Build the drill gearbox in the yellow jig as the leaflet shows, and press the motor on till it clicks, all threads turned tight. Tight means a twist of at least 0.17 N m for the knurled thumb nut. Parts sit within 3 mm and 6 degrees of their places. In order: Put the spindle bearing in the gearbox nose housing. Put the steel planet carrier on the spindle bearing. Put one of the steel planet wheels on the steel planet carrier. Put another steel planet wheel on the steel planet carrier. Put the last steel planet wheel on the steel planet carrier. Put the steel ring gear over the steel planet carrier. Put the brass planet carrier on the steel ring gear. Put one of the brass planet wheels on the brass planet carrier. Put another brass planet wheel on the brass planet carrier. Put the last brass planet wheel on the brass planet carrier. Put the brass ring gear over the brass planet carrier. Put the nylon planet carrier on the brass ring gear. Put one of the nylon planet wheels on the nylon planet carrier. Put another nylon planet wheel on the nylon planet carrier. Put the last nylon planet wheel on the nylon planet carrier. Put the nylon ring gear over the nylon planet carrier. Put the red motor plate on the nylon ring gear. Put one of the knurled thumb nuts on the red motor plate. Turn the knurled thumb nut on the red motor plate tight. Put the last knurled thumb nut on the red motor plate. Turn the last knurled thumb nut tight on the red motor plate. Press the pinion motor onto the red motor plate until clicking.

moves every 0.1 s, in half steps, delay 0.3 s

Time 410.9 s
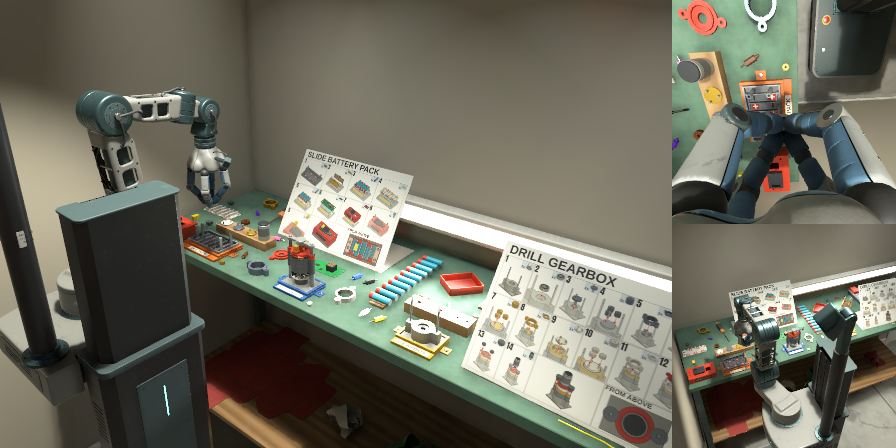C525 R409653615500600500400500496007t500487655i513500655m500513655r487500655e366578558

E380518
E386517
E409514
E444509
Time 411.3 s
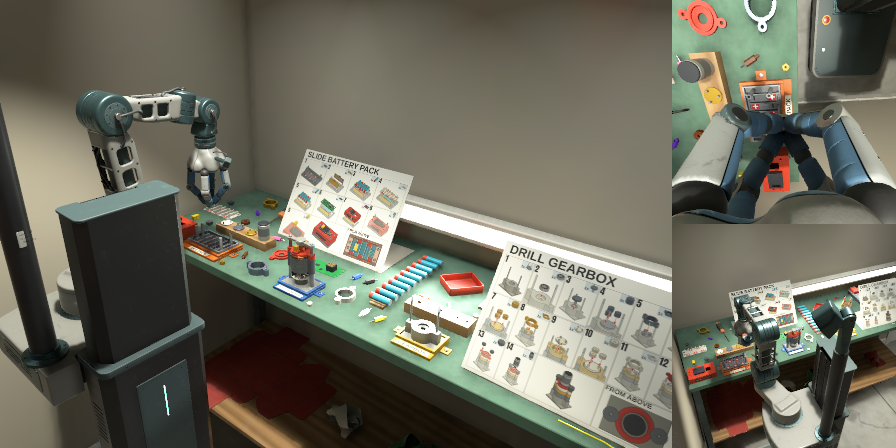C525 R409653615500600500400500496007t500487655i513500655m500513655r487500655e366578558

hold
hold
hold
hold
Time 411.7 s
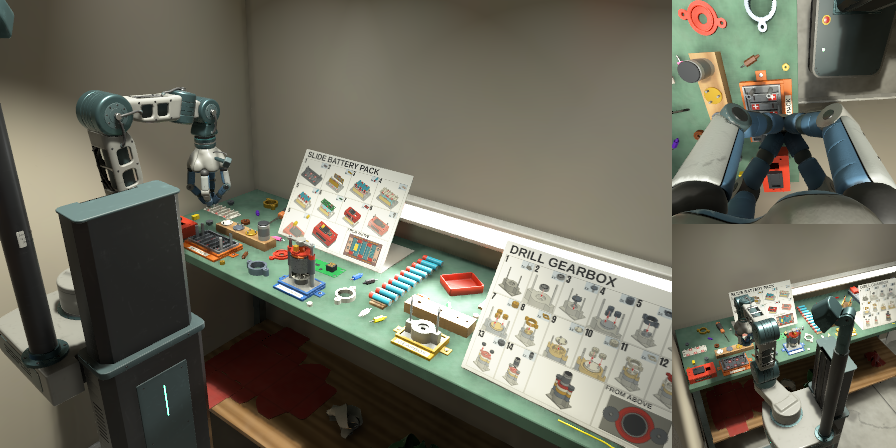C525 R409653615500600500400500496007t500487655i513500655m500513655r487500655e366578558

hold
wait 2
B496500501
B490500501
B483500501
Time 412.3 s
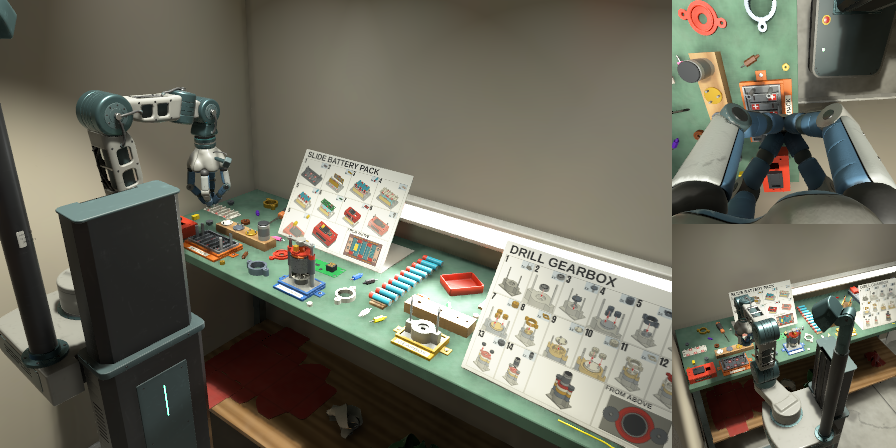C525 R409653615500600500400500496007t500487655i513500655m500513655r487500655e366578558

B477500501
B470500501
B464500501
B458500501
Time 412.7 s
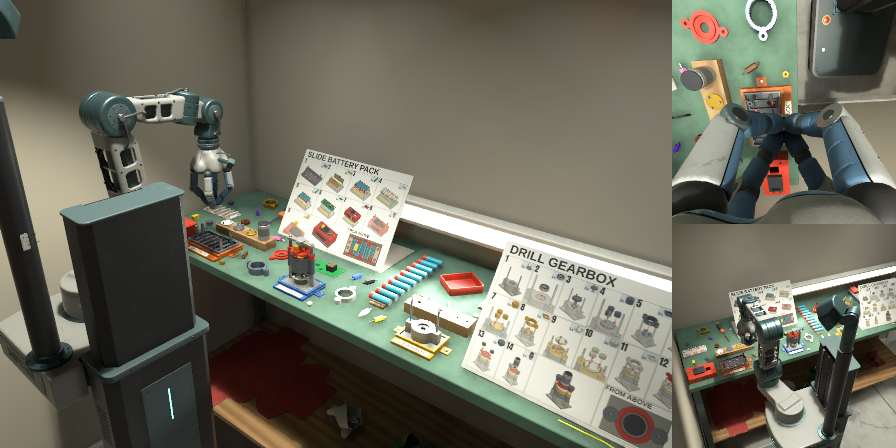C525 R412653612500600500400500496007t500487655i513500655m500513655r487500655e369578555

B452500502
B447500502
B443500502
B439500502
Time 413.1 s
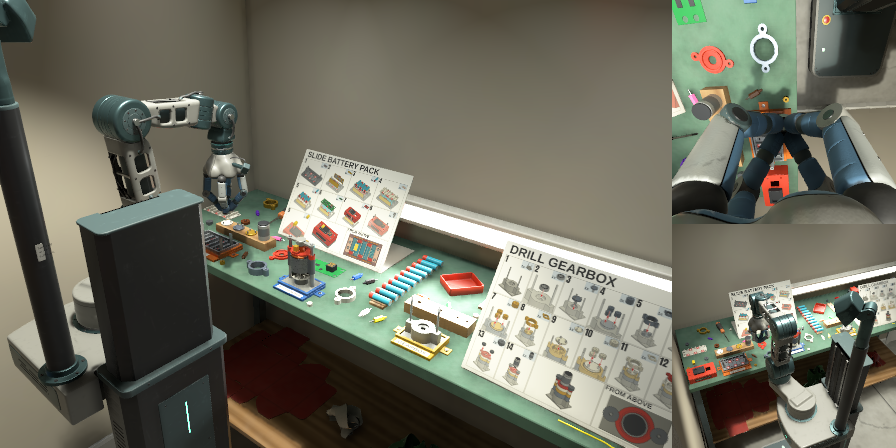C525 R425653601500600500400500495007t500487655i513500655m500513655r487500655e380578545

B435500502
B433500502
B431500502
B430500503
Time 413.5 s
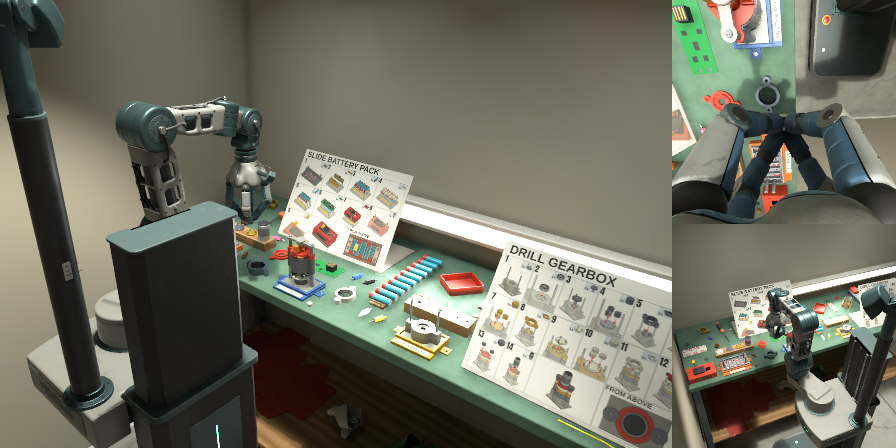C525 R444653584500600500400500495007t500487655i513500655m500513655r487500655e399578529

B429500503
B428500503
B429500502
B431500502
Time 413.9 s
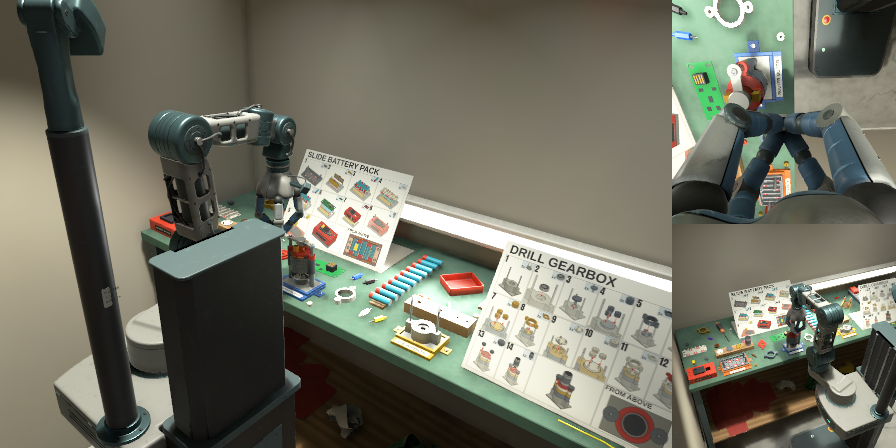C525 R467653564500600500400500494007t500487655i513500655m500513655r487500655e422578509

B433500502
B435500502
B439500502
B443500502
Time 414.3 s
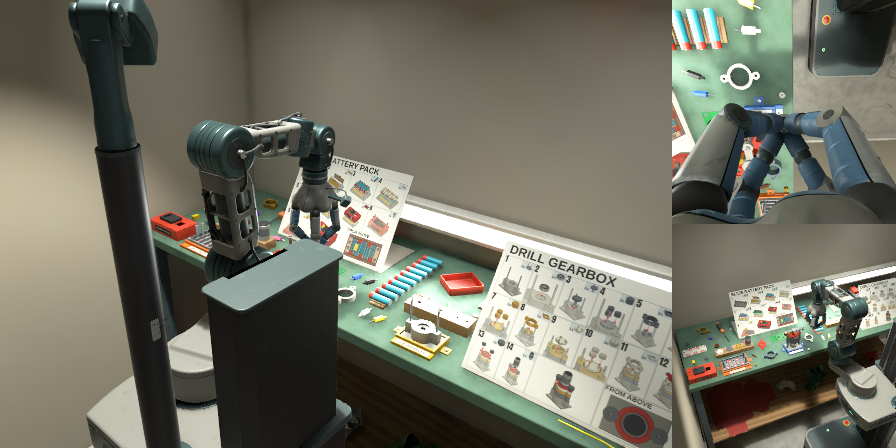C525 R490653544500600500400500494007t500487655i513500655m500513655r487500655e446578489

B447500502
B452500502
B457500502
B463500501
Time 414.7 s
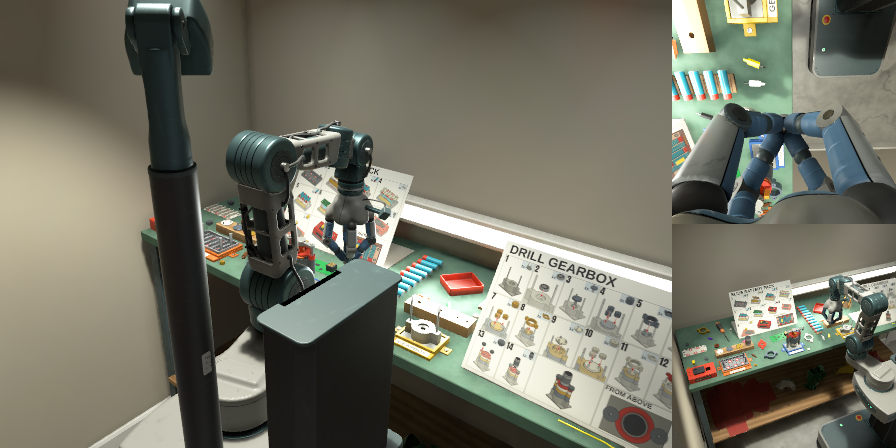C525 R510653528500600500400500493007t500487655i513500655m500513655r487500655e466578471

B470500501
B476500501
B483500501
B490500500
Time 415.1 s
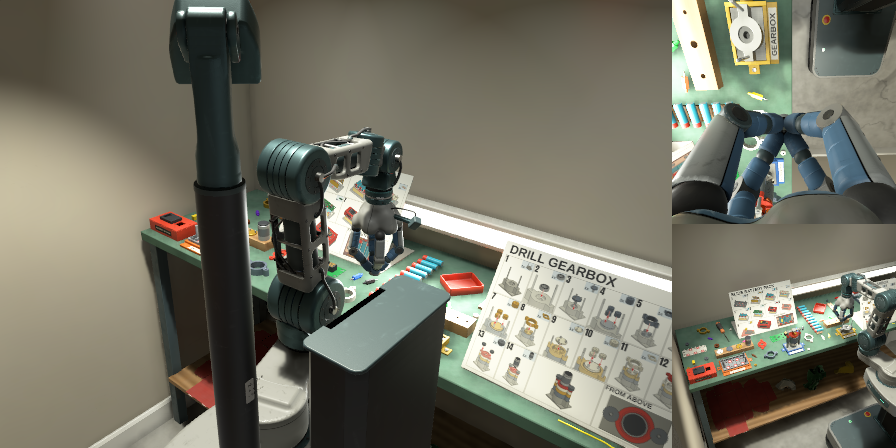C525 R523653516499600500400499493007t500487655i513500655m500513655r487500655e481578459

hold
hold
hold
hold
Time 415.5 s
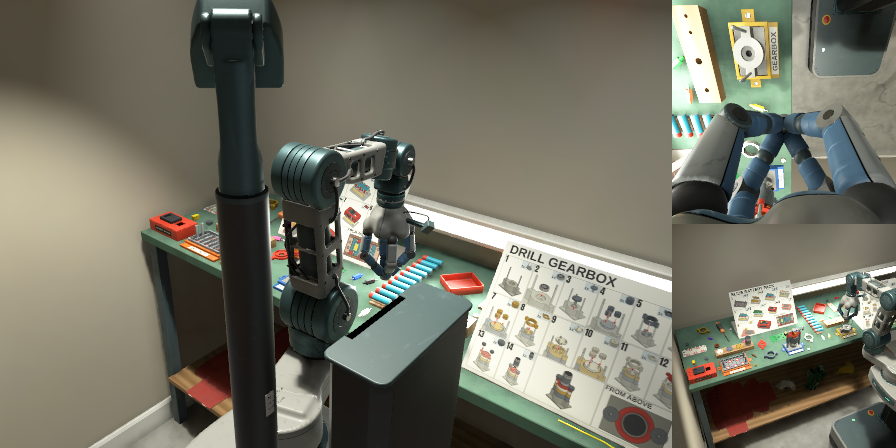C525 R528653512499600500400499492007t500487655i513500655m500513655r487500655e487578454

R502500500 B500500500
R512506501
R526514501
R542522500
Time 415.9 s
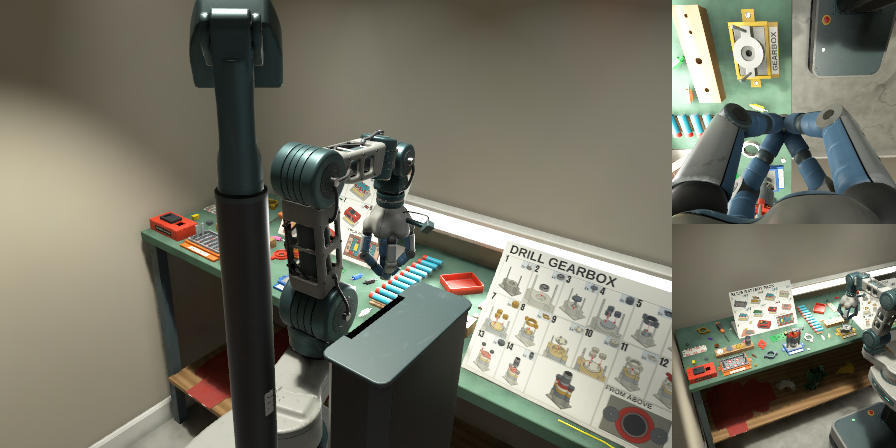C525 R528653512500600500400500492007t500487655i513500655m500513655r487500655e487578454

R554528499
R564532498500498500500
R566532499
R560528500
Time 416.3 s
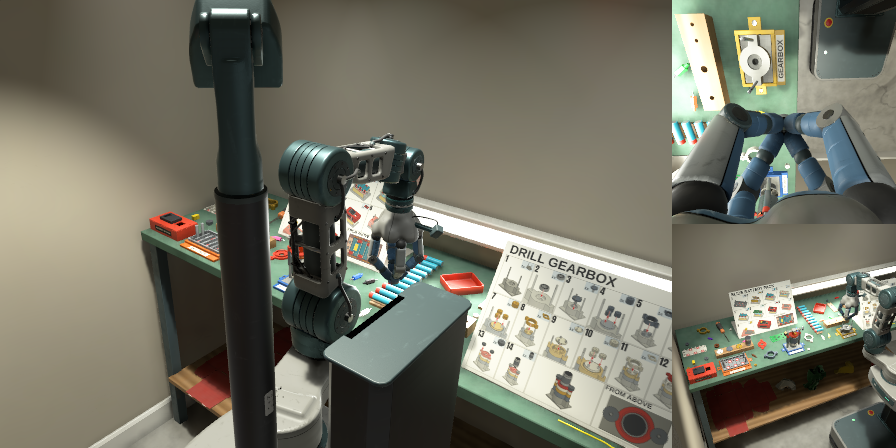C525 R534657513499600500400499492007t500487655i513500655m500513655r487500655e490578456

R550524501500498498500
R538520502
R526514503
R514508501
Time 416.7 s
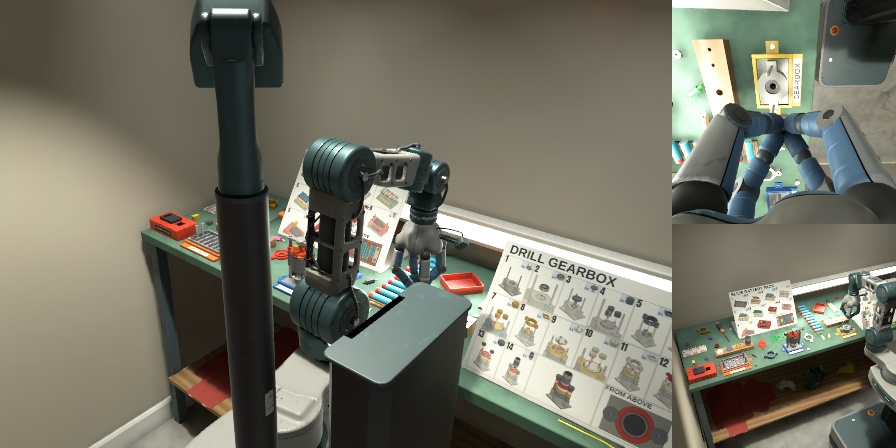C525 R547663513499600499400499491007t500487655i513500655m500513655r487500655e500578462

R504502500
hold
hold
hold
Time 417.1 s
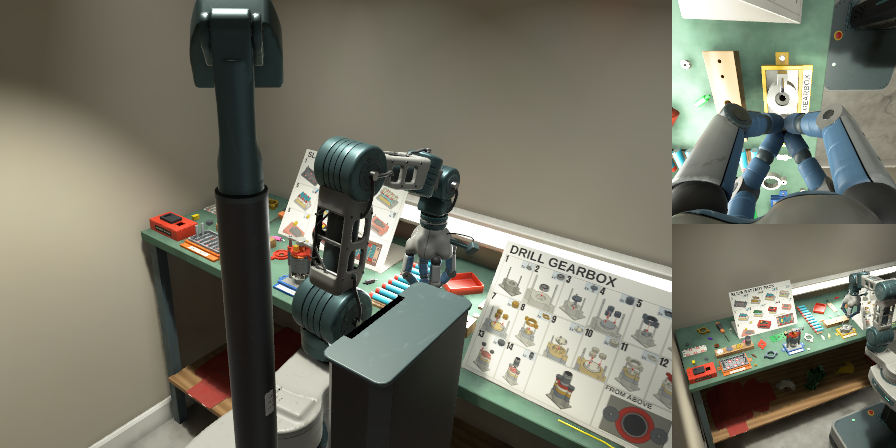C525 R552666513500600499400499491007t500487655i513500655m500513655r487500655e505578464

R500524502
R500548502
R500560502
R500556500
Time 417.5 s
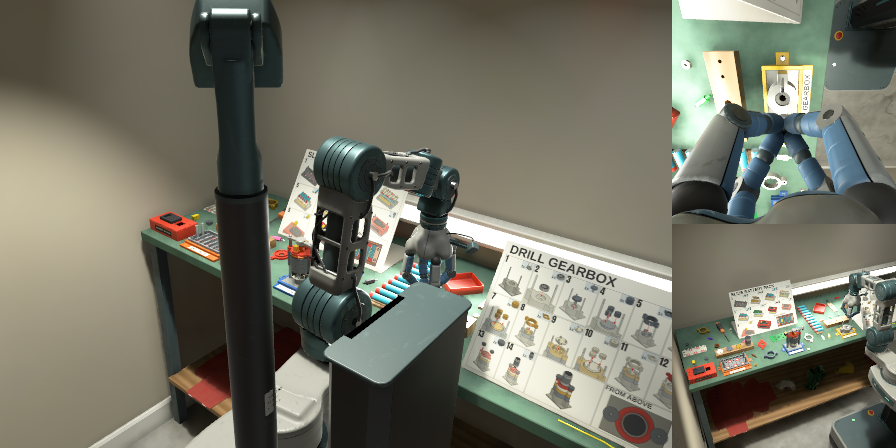C525 R552666513500600500400500491007t500487655i513500655m500513655r487500655e504578464

R498544500
R500532500
R500518500
hold
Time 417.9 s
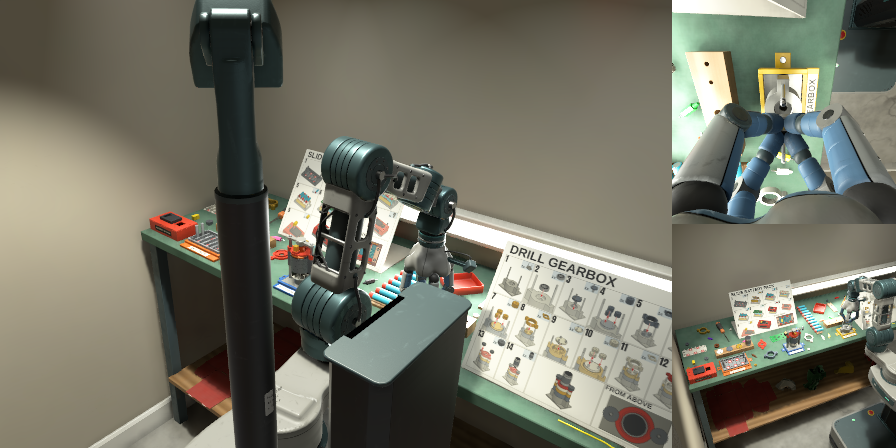C525 R552678513500600499400499491007t500487655i513500655m500513655r487500655e508579468

hold
hold
R500512500
R500524500
R500524500
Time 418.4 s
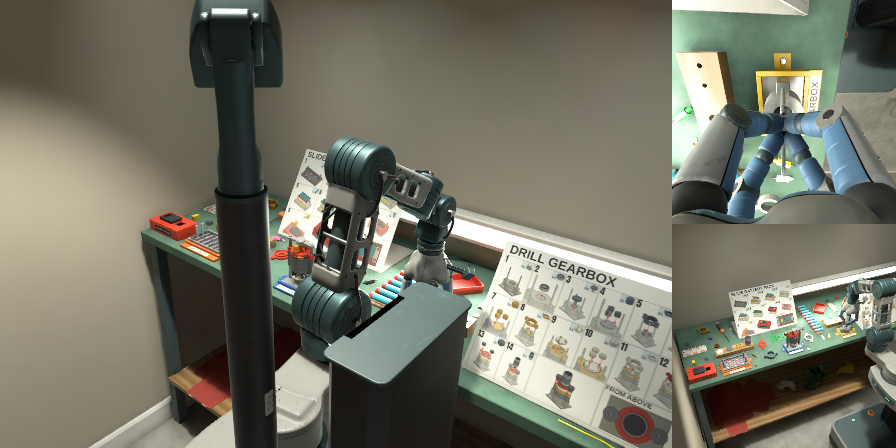C525 R552681513500600500400500491007t500487655i513500655m500513655r487500655e509580469

R500518500
R500512500
R500508500
R500504500
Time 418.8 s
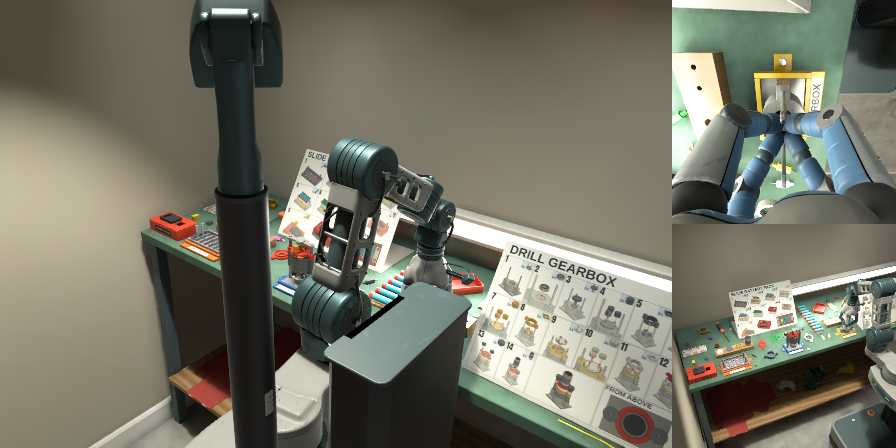C525 R552685513500600499400500491007t500487655i513500655m500513655r487500655e510580470

hold
hold
Rm500489494
Rt500502498i494500496m500495496r506500496
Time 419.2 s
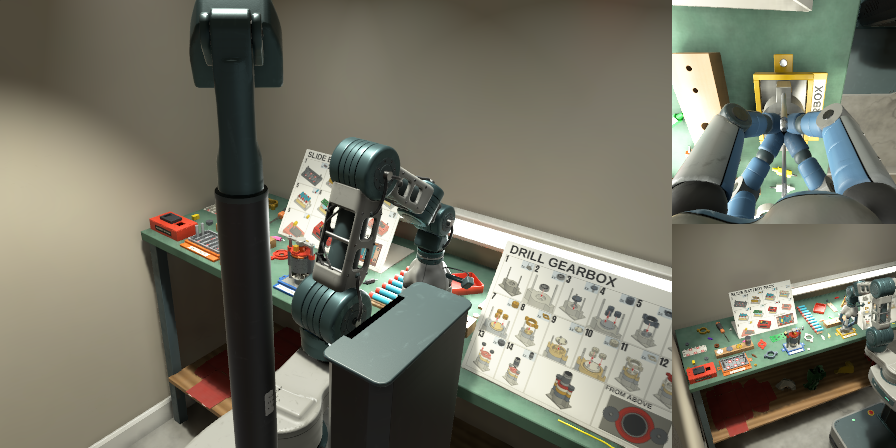C525 R552687513500600500400500491007t500487655i513500655m500513655r487500655e511581471

Rt500493501i505500500m500506500r494500500
Rt500487502i513500502m500513502r487500502
Rt500487503i515500503m500515504r485500503
Ri511500503m500510503r490500503
Ri505500501
hold
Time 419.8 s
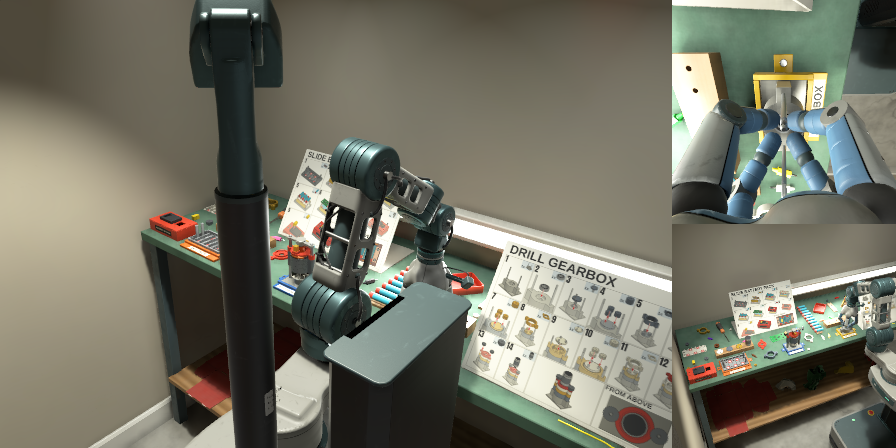C525 R552687513500600500400500491024t500478656i520500656m500520655r480500656e511581471

hold
R500496500
R500490500
R500480500
R500468500
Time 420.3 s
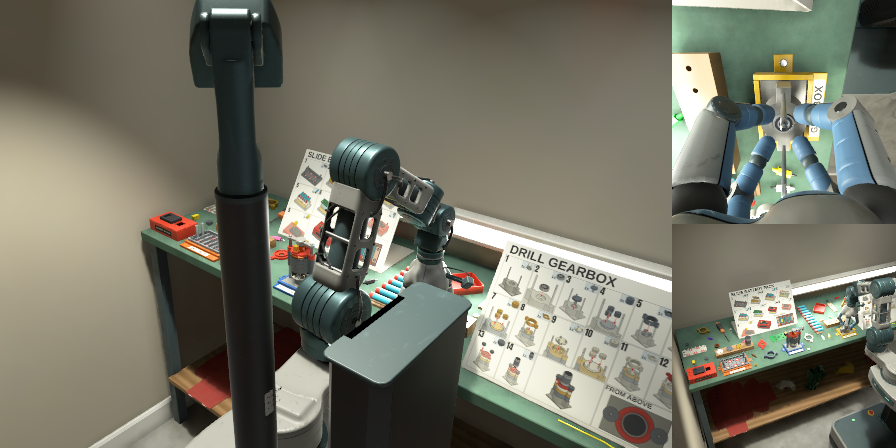C525 R552687513500600500400500491035t500473657i528500657m500527658r473500658e511581471

R500448500
R500430500
R500420500
R500424500
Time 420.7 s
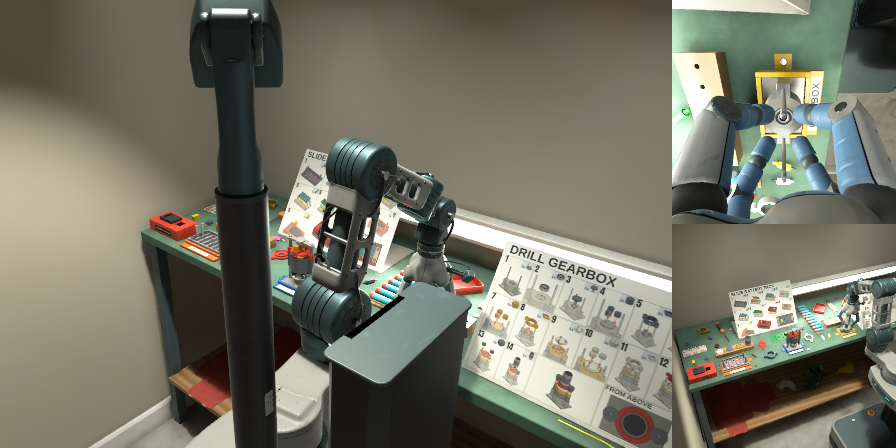C525 R552682513500600500400500491035t500473657i528500657m500527658r473500658e510580470

R500452500
R500482500
hold
hold
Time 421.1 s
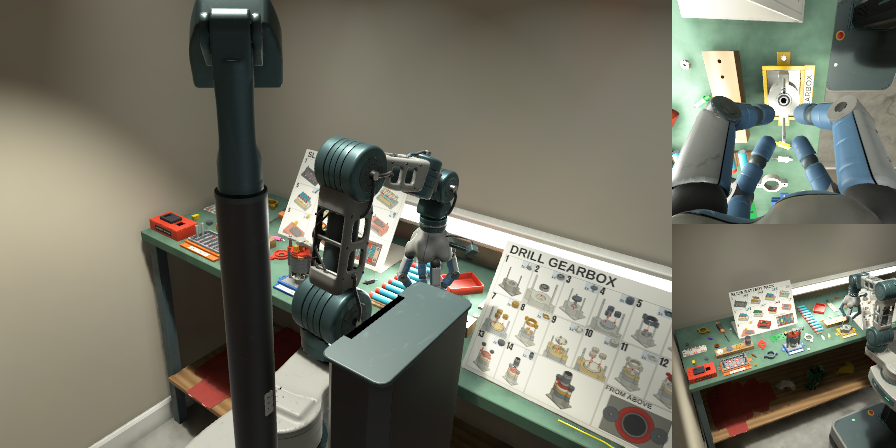C525 R552666513500600500400500491035t500473657i528500657m500527658r473500658e505578465

hold
Rt500496501i505500502m500504501r495500501
Rt500481505i522500506m500519505r481500505
Rt500460505i565500500m500543505r435500499
Rt500447500i575500489m500556500r424500490
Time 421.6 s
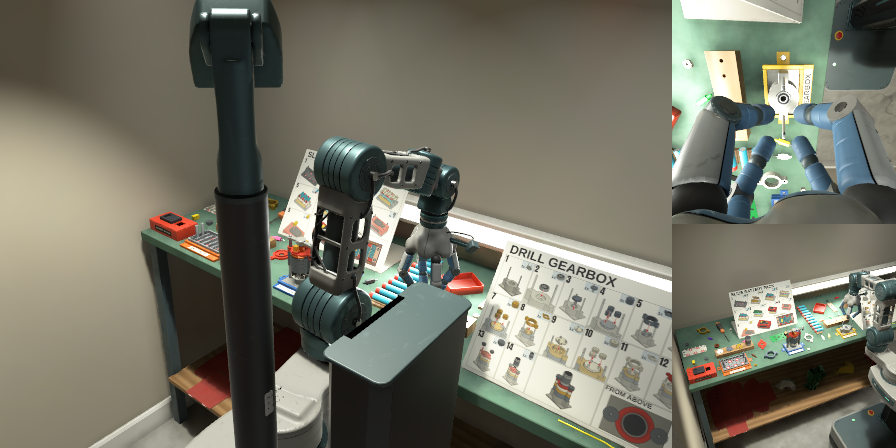C525 R552665513500600500400500491035t500473657i528500657m500527658r473500658e505578464

Rt500454495i563500482m500548495r434500482
Rr463500483
Ri518500489m500513496
Ri513500490r487500489
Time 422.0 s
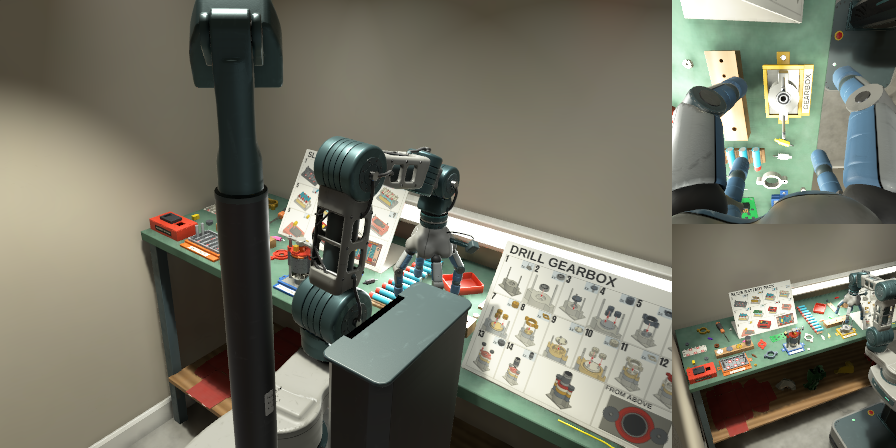C525 R552665513500600500400500491129t500425662i592500658m500573663r409500658e505578464

Ri510500492
R493498507t500512500m500489500r493500494
R480492518
R465486533t500511499i501500499m500489499
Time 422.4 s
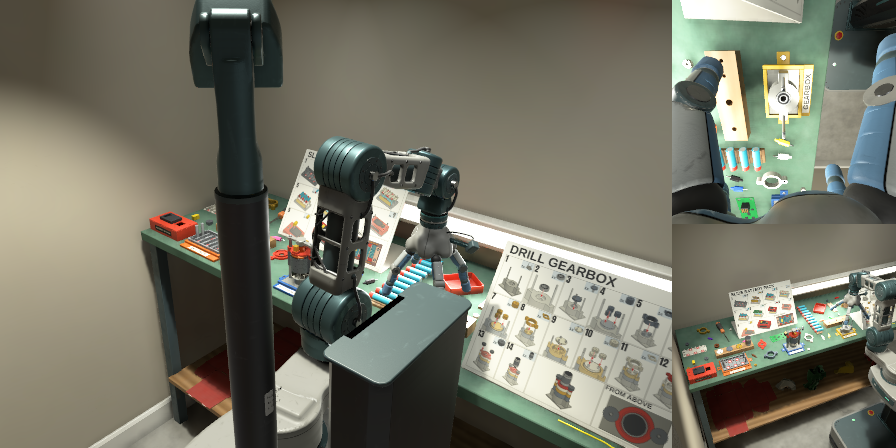C525 R552665513500600500400500491160t500407658i619500642m500593658r381500642e505578464

R451480545t500510499m500490499
R438476558t500511500m500489500
R427474567t500512500m500488500
R425472571t500512500m500488500
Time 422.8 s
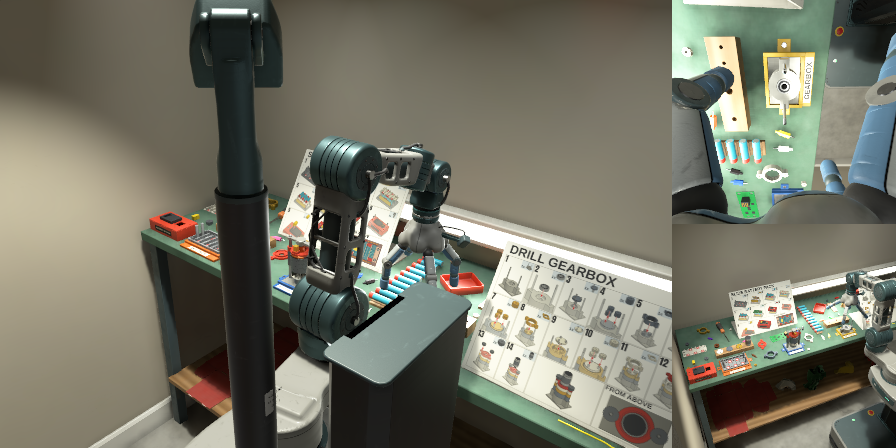C525 R547663518500600500400500491141t500421657i624500638m500581658r376500638e503578465

R427472569t500512500m500488500
R434474562t500512500m500488500
R442478553t500512500m500488500
R456482542t500512500m500488500
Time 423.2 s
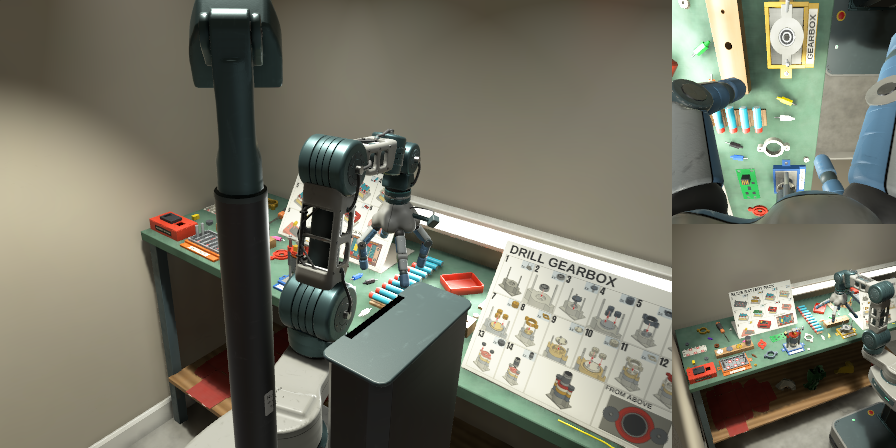C525 R532658532500600499400500491112t500436657i624500638m500567658r376500638e497579470

R469486531t500512493m500488500
R482490520t500512483m500488492
Rt500512475m500488483
Rt500509480m500488474
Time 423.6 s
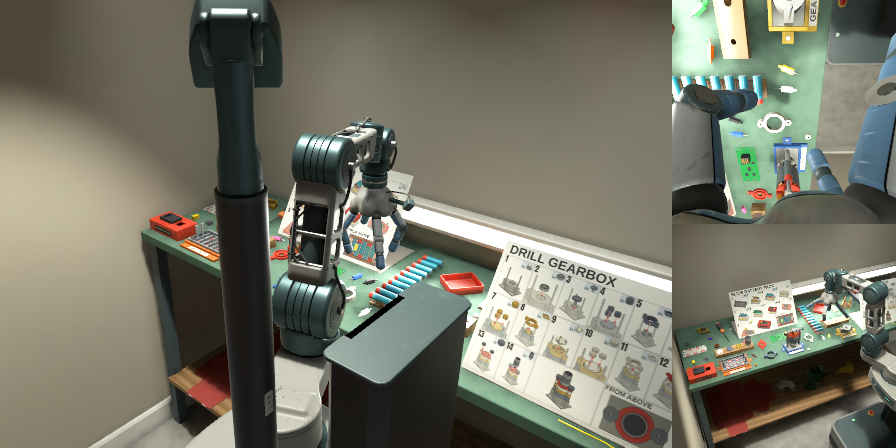C525 R521653542500600499400500491083t500451657i624500638m500553658r376500638e494580476

R500500498t500504489m500490477
Rt500502495m500496488
Rt500500499m500500501
Rt500502497i499500501m500498500r502500502 B501500500
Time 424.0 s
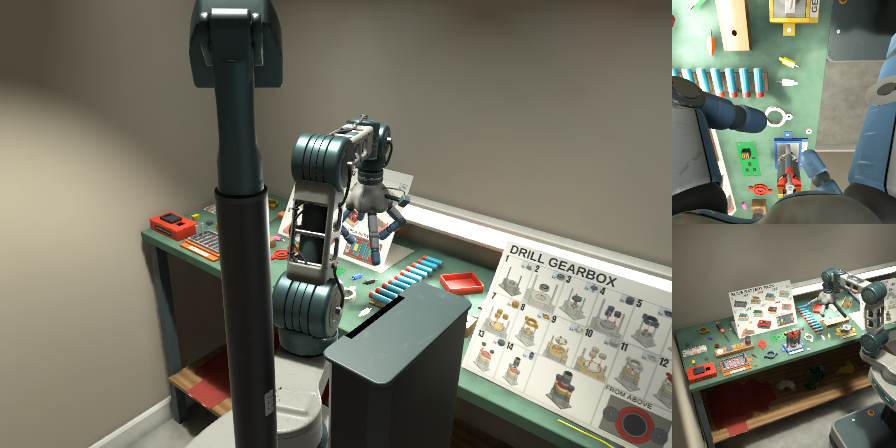C525 R520652544500600500400500490052t500466632i624500638m500537638r376500638e493580478

Rt500499500i500500499m500500499r500500501 B506500500
Rt500502499i499500501m500496496r502500502 B515500500
Rt500504497i495500505m500493494r506500505 B525500501
Rt500506496i493500506m500491493r507500506 B534500501
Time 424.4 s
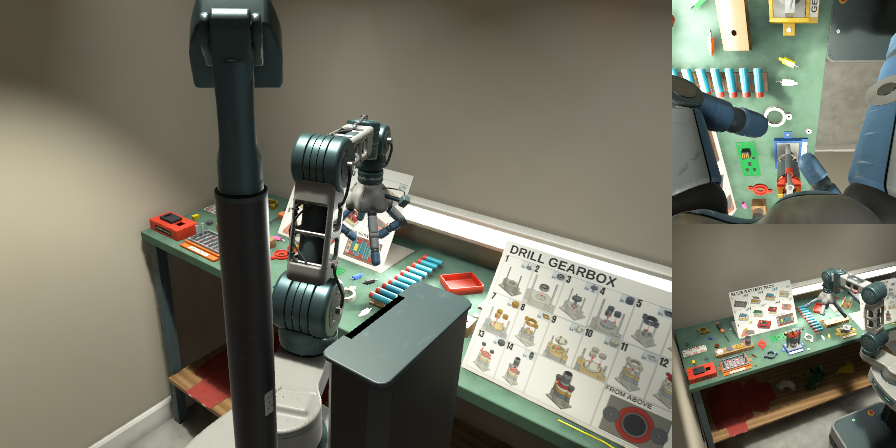C525 R519652544500600500400500491047t500468628i624500639m500534632r376500638e493580478

Rt500499500i502500498m500502498r498500498 B542500501
Ri504500496m500505501 B550500501
B556500501
B561500502
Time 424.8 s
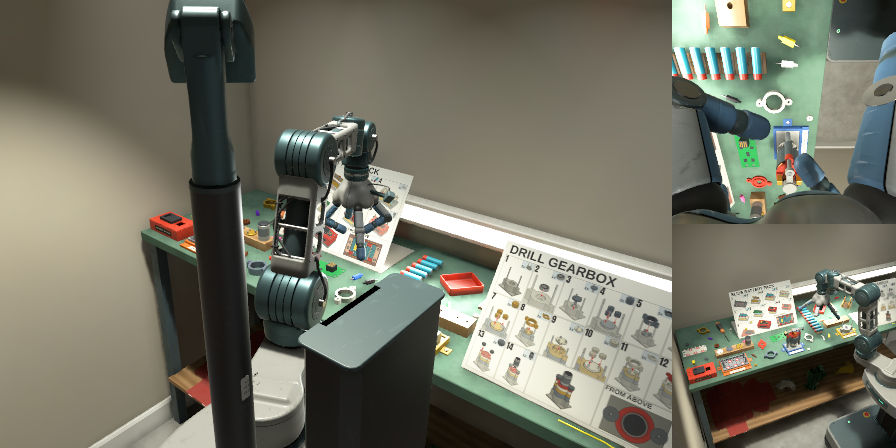C525 R510652552500600500400500490037t500471628i619500643m500527626r382500643e485580484

B565500502
B567500502
B567500502
R500500500 B566500502
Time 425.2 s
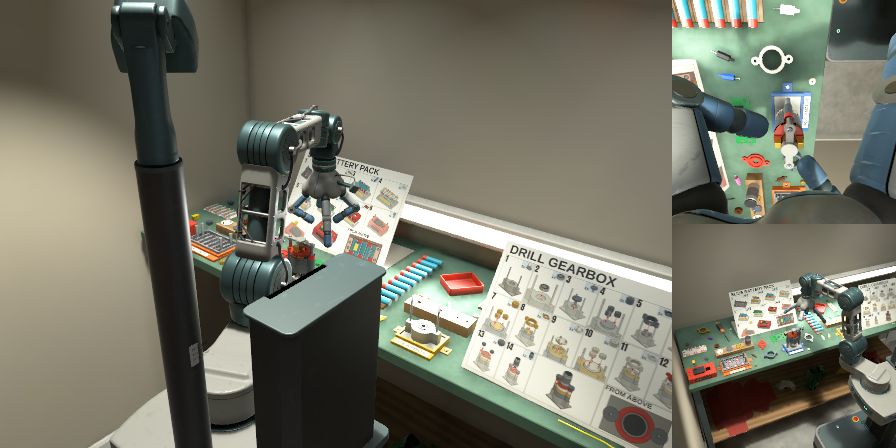C525 R489652568500600500401500490046t500468628i624500638m500532627r376500638e466580499

B564500501
B560500501
B555500501
B549500501
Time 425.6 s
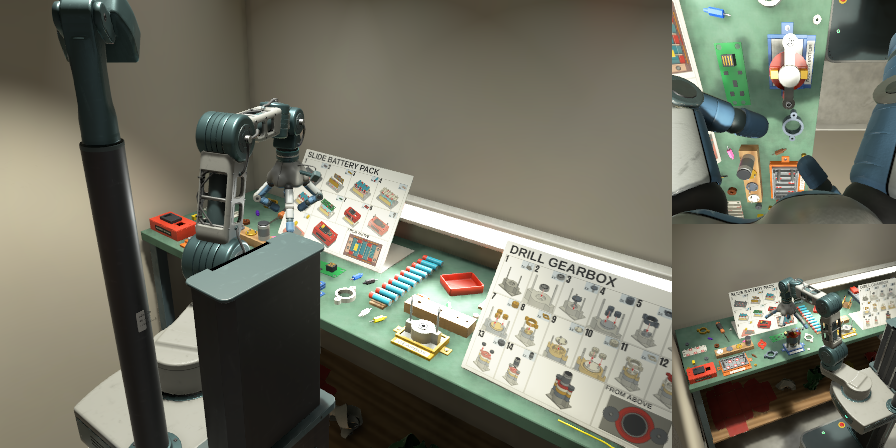C525 R466652587500600500401500489046t500468628i624500638m500532627r376500638e443580518

B541500501
B532500501
B522500501
B513500500
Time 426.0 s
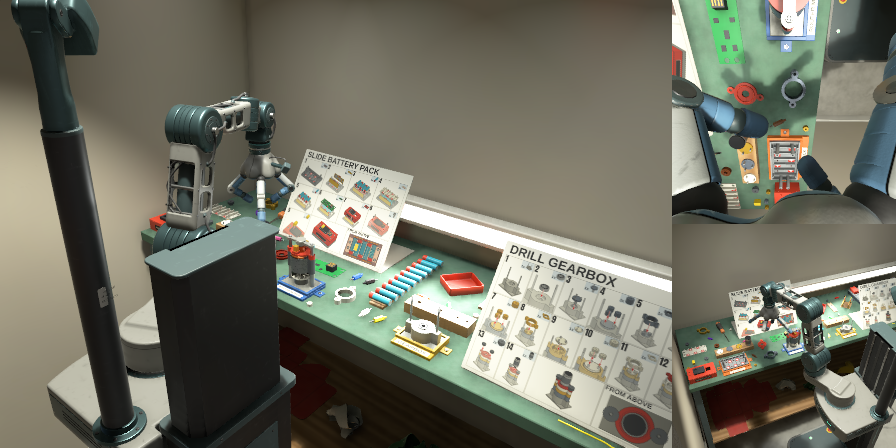C525 R447653602500600499401500489046t500468628i624500638m500532627r376500638e423580533

hold
hold
hold
hold
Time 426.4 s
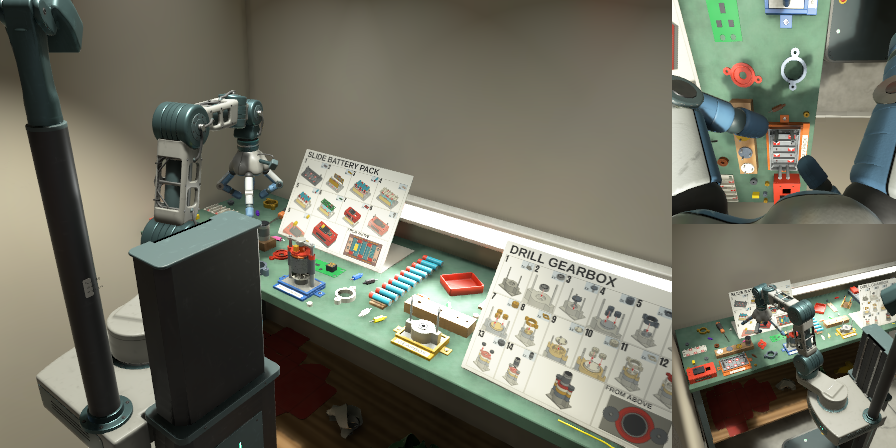C525 R440653607500600499401500489046t500468628i624500638m500532627r376500638e415580540

hold
hold
R495508511500498500500
R487520527500496500500
